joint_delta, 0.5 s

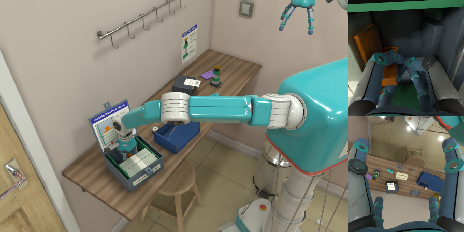R joints 125 31 -54 81 127 -115 4, 288 -13 535, 0 0 -100, 0 100 0, 126, tips 0 -73 123, 72 0 123, 0 72 123, -72 0 123. L joints 68 84 -117 60 -49 48 32, 381 690 34, 4 2 -100, 52 85 4, 0, tips 0 4 120, 12 0 121, 0 -7 120, -7 0 122. Torso joints 527. Base. Camera -461 878 1011, 67 -33 -66, -44 -90 0

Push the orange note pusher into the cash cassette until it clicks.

R502496499494499499498500 L484496502502506486492500t500475481i467500472m500529473r537500465 B500500500
